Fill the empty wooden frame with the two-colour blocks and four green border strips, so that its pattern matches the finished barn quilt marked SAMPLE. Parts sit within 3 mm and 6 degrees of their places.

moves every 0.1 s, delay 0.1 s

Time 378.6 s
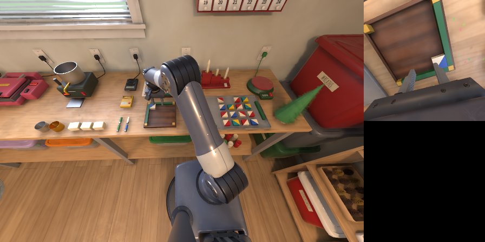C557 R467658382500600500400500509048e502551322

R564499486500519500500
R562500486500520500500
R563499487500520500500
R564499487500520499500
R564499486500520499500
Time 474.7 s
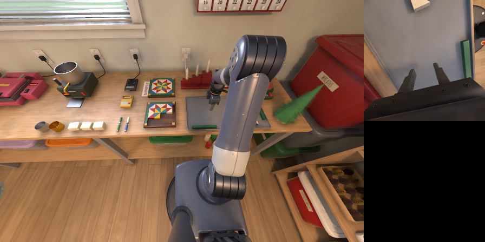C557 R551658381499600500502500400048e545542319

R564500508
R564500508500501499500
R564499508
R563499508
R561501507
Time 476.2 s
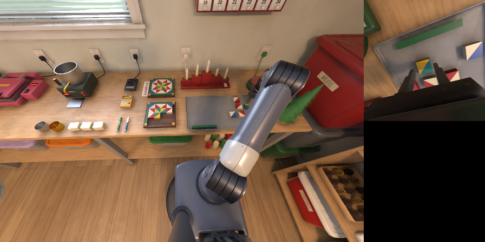C557 R614664390500600500501500400048e575562328

hold
hold
R499499499
R498499499
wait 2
R499499499
hold
R500500499
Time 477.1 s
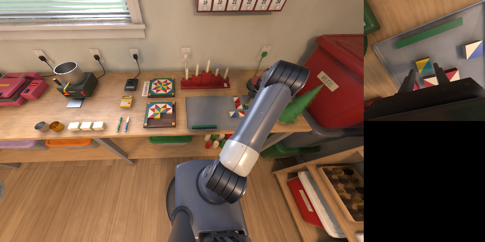C557 R613664390500600500501500400048e574561328

R501504499500501500500
R501508499
R500508499
R500506499
R500504499
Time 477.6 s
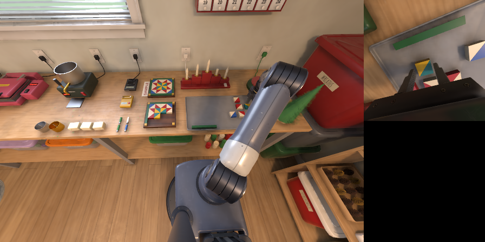C557 R613667390500600500500500400048e575563329

R500502499
hold
R499500499500501500488
hold
hold
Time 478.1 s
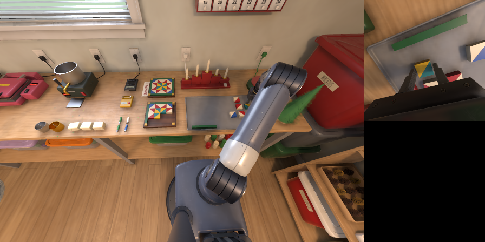C557 R613668390500600500499500400039e575564329

hold
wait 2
R500491499
R497483499
R483476497
R466475494500499500500
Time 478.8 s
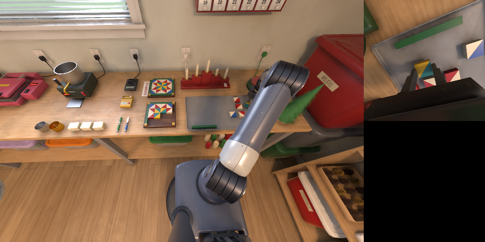C557 R610662389500600500499500400039e573559327

R450481492
R439490491
R434496490500499500500
R435499490
R435500490500499501500
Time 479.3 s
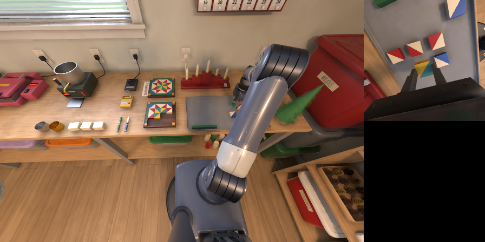C557 R579657384501600500501500400039e556546321

R435500490
R435499490500499501500
R434499489
R434499490500499501500
R435500490
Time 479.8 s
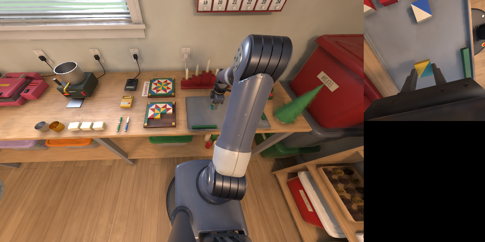C557 R543657378500600500502500400039e539539317

R435500490500499501500
R435499490500498501500
R434499490
R435500491
R436500491499499501500
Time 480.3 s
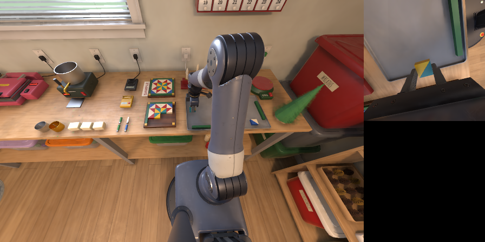C557 R507657373500600501504501400039e522538314

R435500490
R435500490500499501500
R438501491
R449504492500499501500
R460506494
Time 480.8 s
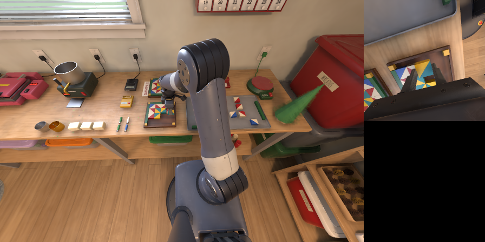C557 R474658367500600500506500400039e507542313

R476507497
R488506498
R496504499
R499503500
hold
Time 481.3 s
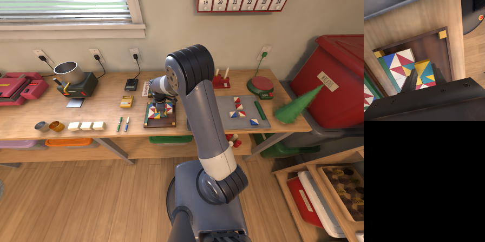C557 R467661366500600500506500400039e502545314

R501500499
hold
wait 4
R503499500
hold
hold
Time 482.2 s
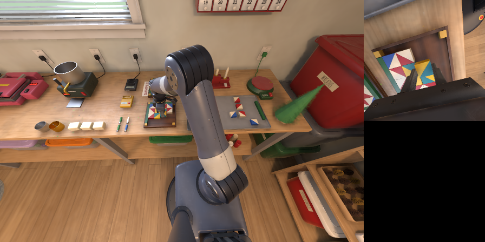C557 R467662366500600500506500400039e502545314

hold
R501501499500501500500
R501503499500502500500
R501505500
R501507500
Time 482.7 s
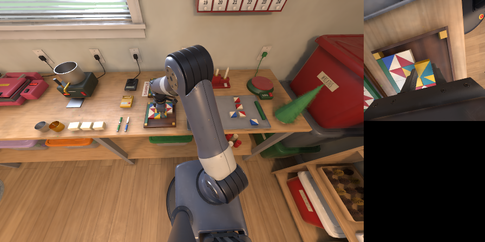C557 R467663367500600500504500400039e502546315

R501507499
R501505499
R501503499
hold
R501500500
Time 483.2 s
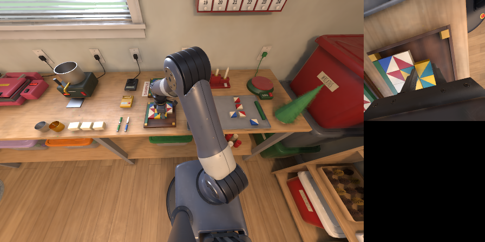C557 R467666366500600500504500400039e501547316

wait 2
R501499499
hold
R499499500
R498499501
R499500501
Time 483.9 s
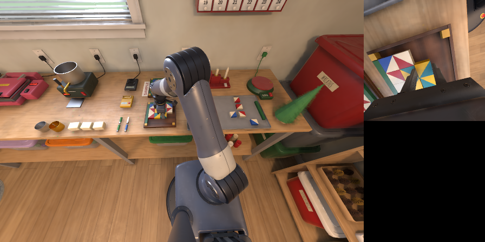C557 R467666367500600500504500400039e501548316

R500500500500500500510
R500499500500500500509
hold
hold
R501499499
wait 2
R503492500
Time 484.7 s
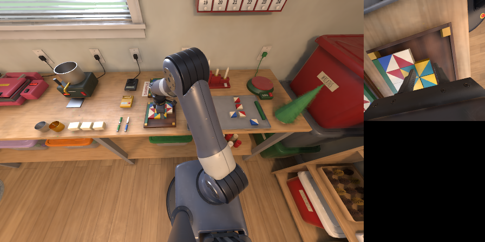C557 R466666367500600500504500400048e500548317

R508485501
R524482505
R540484510
R554489514
R561494516500499500500
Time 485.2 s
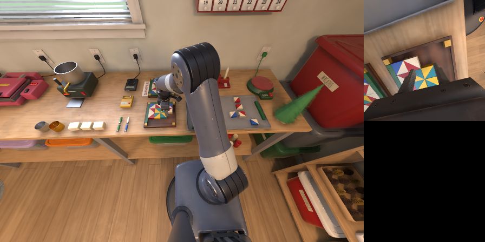C557 R479659371500600500504500400048e510543315

R565498517
R566499518
R565500517501499499500
R565500516
R566500517500499499500
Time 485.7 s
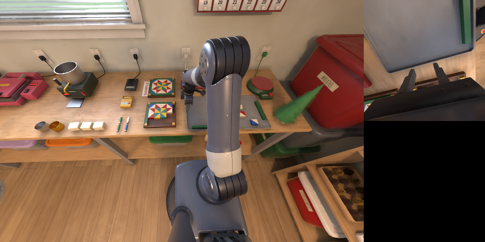C557 R513658381499600500506500400048e527542320

R565499517
R564499517
R564499517
R564500517500499499500
R565499517
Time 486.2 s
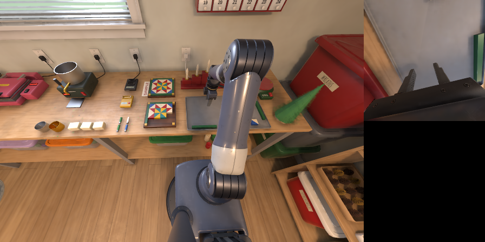C557 R548658391499600500507500400048e543547326

R565499517
R564499517501499500500
R563501516
R560502515500499499500
R550506513
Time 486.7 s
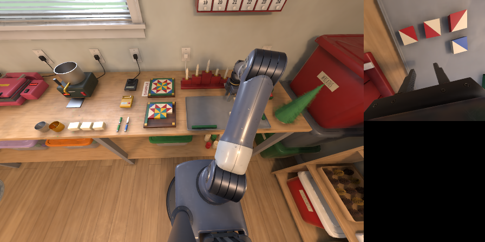C557 R582659401499600500509500400048e560558332

R539509510
R524509506
R511508503
R504506500
R501503499
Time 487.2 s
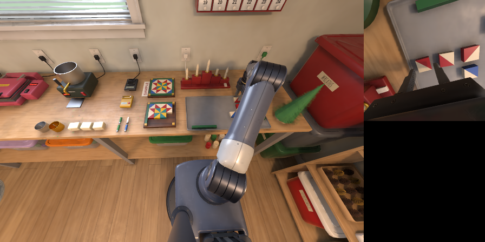C557 R597663405500600499509499400048e567567336

hold
hold
hold
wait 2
R498499499
hold
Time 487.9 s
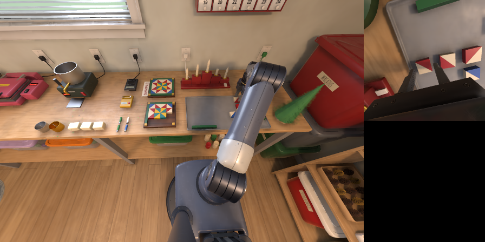C557 R598664405500600499509500400048e567567336

hold
hold
R499504499501501500500
R499508499
R499508499500501500500
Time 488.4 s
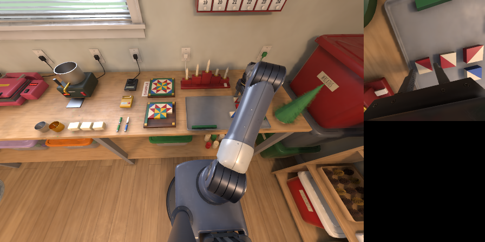C557 R597666405500600500508500400048e567567336

R499506499
R500504499
R500502499
hold
hold
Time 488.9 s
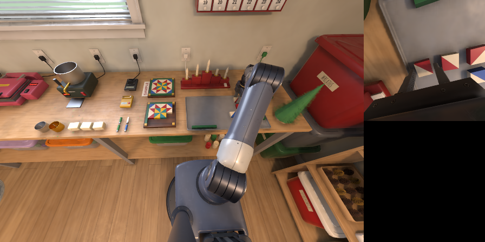C557 R597668405500600500508500400048e567569337

R500499499500500500488
hold
hold
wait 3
R499492499
R497484498
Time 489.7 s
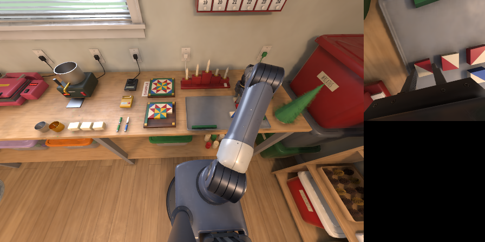C557 R597667405500600500508500400039e567568336

R486477495500502500500
R472475491500505500500
R456481486500512500500
R445489483500519500500
R440495481500523501500
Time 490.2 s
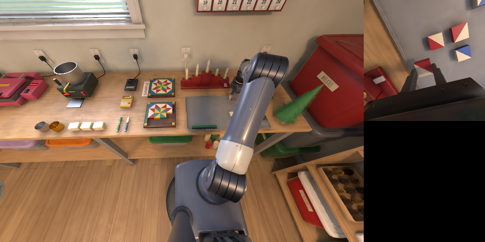C557 R576657399500600500486500401039e556554330

R440498481500525501500
R439499481500525501500
R439499481500525501500
R439499481500525501500
R441500481500525501500
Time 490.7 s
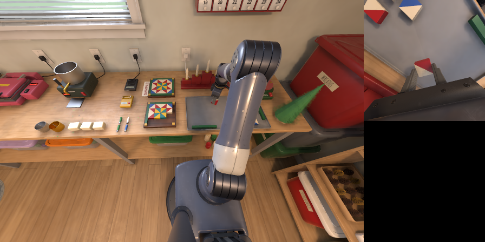C557 R546657389500600501446501416039e540544323

R440500481499525501500
R440499481499525501500
R440499481500525501500
R440499481500525501500
R439499481500526501500
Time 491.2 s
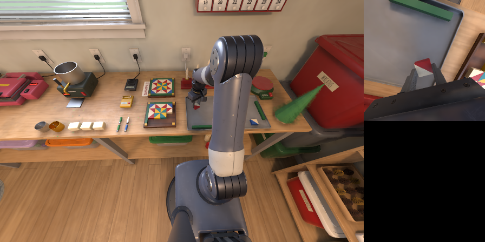C557 R513657379500600501413501450039e525540317

R441500481500525501500
R442501482500524501500
R445502483499523501500
R454504486499517501500
R466506489500510501500
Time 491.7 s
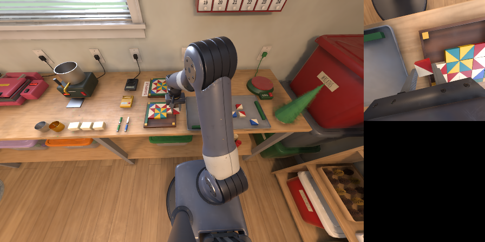C557 R483658369501600500401501490039e511541314

R480507494
R490506497500501501500
R497504499
R499502499
R501501499
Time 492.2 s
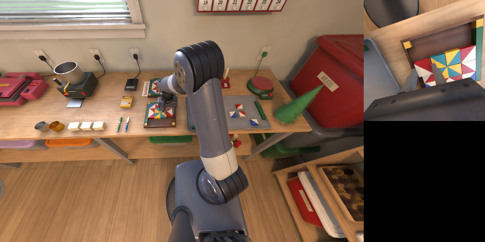C557 R477661367500600500400500494039e507543314

hold
hold
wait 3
R502499500
hold
hold
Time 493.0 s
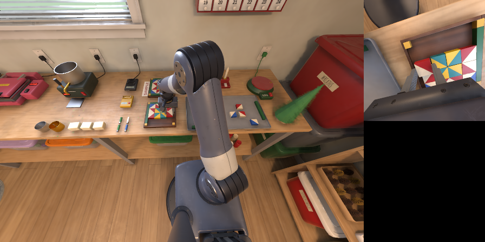C557 R477661367500600500400500494039e507543314

hold
R501501500
R500504500500501500500
R500506500
R500507499
R501507499
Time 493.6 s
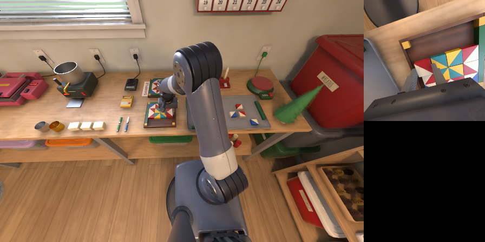C557 R477664367500600500400500494039e506544316

R501506500
R501503500
R501501499
hold
hold
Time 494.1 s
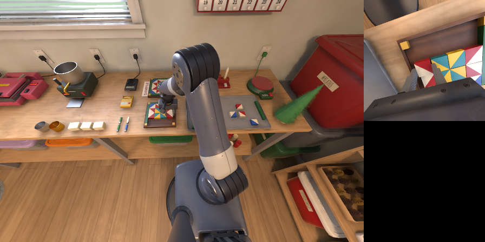C557 R477666367500600500400500494039e506545317

hold
R500500500
R499500501
hold
R500499500500500500509
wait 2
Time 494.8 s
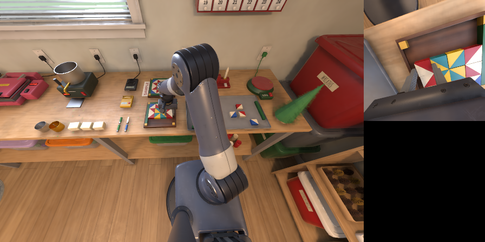C557 R476666368500600500400500495048e505546317

hold
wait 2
R502493499
R507486498
R521483497
R536484496
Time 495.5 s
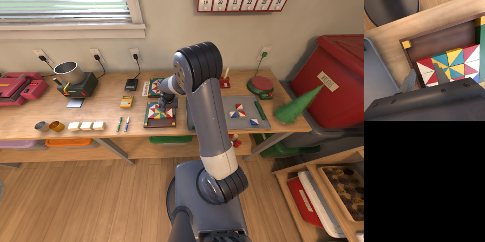C557 R481662368500600500400500495048e509542314

R550488495
R558493494
R562497494
R563499494
R564500494
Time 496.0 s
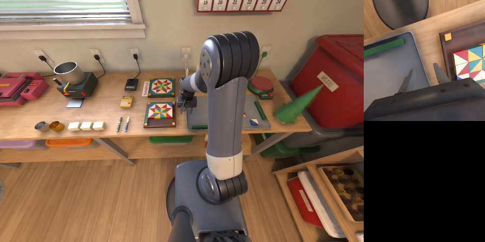C557 R511658365499600500400499495048e524536310

R564500494
R563500494
R564500494
R564499494500501499500
R563499493
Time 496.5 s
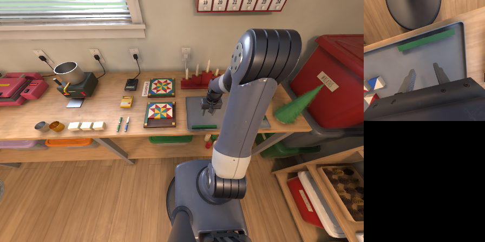C557 R545658362499600500400499495048e540534308

R563500494
R563500494
R563500494
R564500494
R562500494500500498500
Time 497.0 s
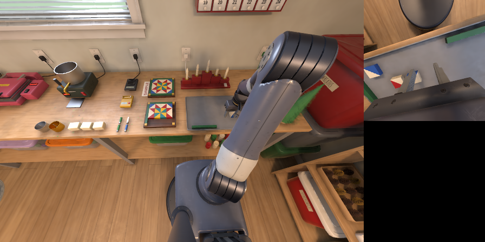C557 R579658360499600500400499495048e555536308

R562500494
R561501494
R558503495
R546507496
R534509497
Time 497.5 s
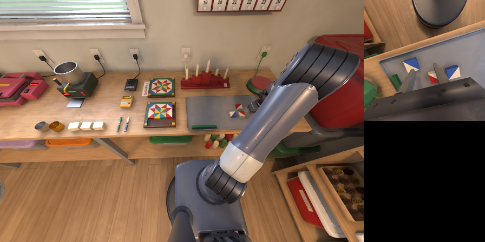C557 R609660357499600500400499495048e571543309

R520509498
R509508499
R503505500
R501503500
hold
